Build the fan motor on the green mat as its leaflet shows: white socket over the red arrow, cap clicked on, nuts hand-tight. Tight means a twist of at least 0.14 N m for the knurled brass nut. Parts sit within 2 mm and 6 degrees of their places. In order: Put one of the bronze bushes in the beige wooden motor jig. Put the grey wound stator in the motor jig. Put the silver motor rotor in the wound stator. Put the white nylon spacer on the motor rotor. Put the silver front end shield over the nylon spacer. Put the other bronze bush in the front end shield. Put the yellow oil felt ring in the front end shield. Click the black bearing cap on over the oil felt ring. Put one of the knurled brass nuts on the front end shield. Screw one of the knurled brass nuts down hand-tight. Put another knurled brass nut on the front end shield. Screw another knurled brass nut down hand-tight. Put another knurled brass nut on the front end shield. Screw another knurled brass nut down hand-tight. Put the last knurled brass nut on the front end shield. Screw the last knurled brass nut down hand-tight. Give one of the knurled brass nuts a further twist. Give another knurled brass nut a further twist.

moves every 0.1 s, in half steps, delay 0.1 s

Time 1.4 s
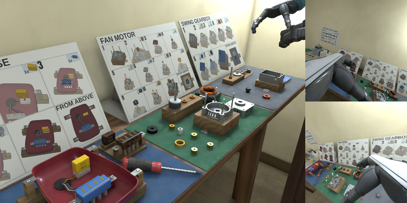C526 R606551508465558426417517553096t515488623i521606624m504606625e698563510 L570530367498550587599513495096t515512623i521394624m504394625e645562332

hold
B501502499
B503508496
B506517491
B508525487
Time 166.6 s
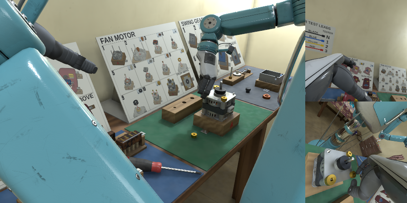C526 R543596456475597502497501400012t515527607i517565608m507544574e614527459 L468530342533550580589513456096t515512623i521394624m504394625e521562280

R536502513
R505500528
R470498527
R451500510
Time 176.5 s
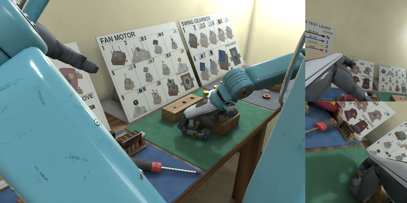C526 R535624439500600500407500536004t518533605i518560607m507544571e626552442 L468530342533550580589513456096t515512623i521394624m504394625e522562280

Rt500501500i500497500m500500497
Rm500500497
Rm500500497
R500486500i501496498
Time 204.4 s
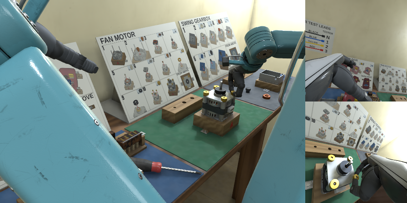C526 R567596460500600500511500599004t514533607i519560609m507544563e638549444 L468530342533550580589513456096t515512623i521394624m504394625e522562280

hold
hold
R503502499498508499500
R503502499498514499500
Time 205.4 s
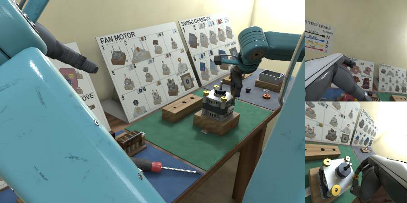C526 R567596460500600500519500598004t514533607i519560609m507545563e635551443 L468530342533550580589513456096t515512623i521394624m504394625e522562280

Rt500498500
Rt500497501i500503500
R500500500t500497501i500503500
Rt500495500i499507500m500500502
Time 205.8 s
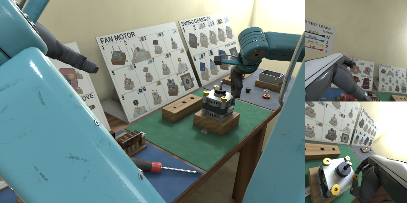C526 R567597459500600500520500598009t514530607i519562609m507545563e635551443 L468530342533550580589513456096t515512623i521394624m504394625e522562280

Rt502497499i499506499m500499506
Rt503498499i499503499m500498507
Rm500499507
Rt502500500m499500506
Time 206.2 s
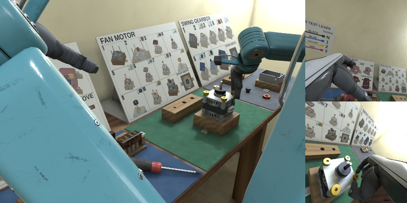C526 R567596459500600500520500598013t516527606i518567608m507543569e635551443 L468530342533550580589513456096t515512623i521394624m504394625e522562280

Ri499500500
hold
Rm500500501
hold
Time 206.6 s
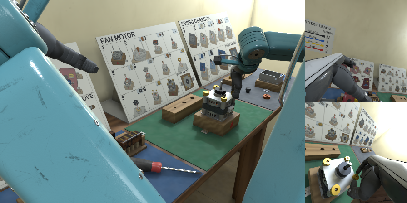C526 R567596459500600500520500598014t517527606i517567608m506543574e635551443 L468530342533550580589513456096t515512623i521394624m504394625e522562280

R500498500500498500500
R500482500500482500500
R500466500500464500500
R497464501500440500500e547454535
R496468500498420499500e562440540
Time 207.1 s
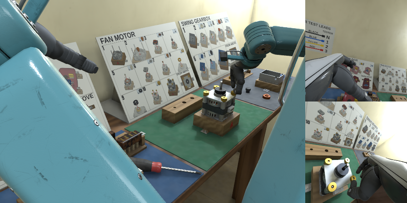C526 R567590460500600500487500599014t517527606i517567608m506543574e641545447 L468530342533550580589513456096t515512623i521394624m504394625e522562280

R492470498498412499500e569434537
R488472498499410502500e561432531
R483474498499408502500
R479478498500408500500
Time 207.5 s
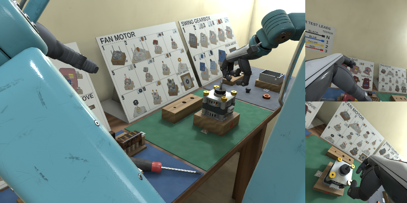C526 R564585459501600500428500570014t517527606i517567608m506543574e653532454 L468530342533550580589513456096t515512623i521394624m504394625e521562280

R473484499497410501500
R471490498497410501500
R470494500497410501500
R470496500499412502500
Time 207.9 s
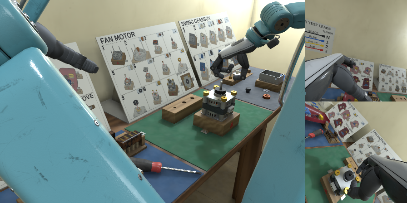C526 R559583458502600500402502519014t517527606i517567608m506543574e654523458 L468530342533550580589513456096t515512623i521394624m504394625e521562280

R470498502499414502500
R468502501499416502500
R469506499499414502500
R470508497499410502500
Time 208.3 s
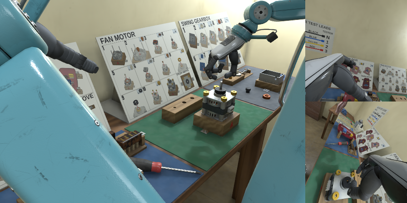C526 R552584459501600500413501450014t517527606i517567608m506543574e643524461 L468530342533550580589513456096t515512623i521394624m504394625e521562280

R470510497500408500500
R471512495500408500500
R475518496500408500500
R479522498500410500500
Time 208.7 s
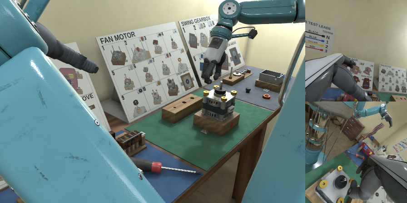C526 R546587458500600499463499407014t517527606i517567608m506543574e620527460 L468530342533550580589513456096t515512623i521394624m504394625e521562280

R482524499502410501500
R487528500503410499500
R493528501503424499500
R497526501503442499500
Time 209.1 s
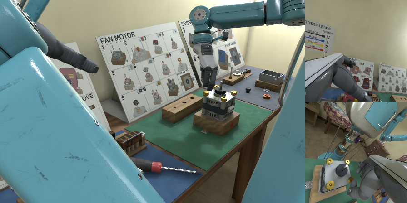C526 R544592457499600499522499402014t517527606i517567608m506543574e597526454 L467530342533550580589513456096t515512623i521394624m504394625e521562280

R499524502503466499500
R500520500503486499500
R502514501
R502510501
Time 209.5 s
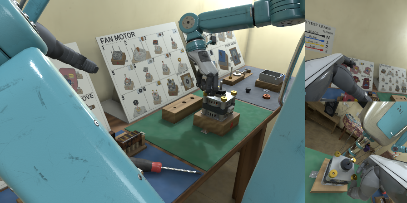C526 R544596458500600500532500405014t517527606i517567608m506543574e591527450 L468530342533550580589513456096t515512623i521394624m504394625e521562280

R500506500
R500504500
hold
hold
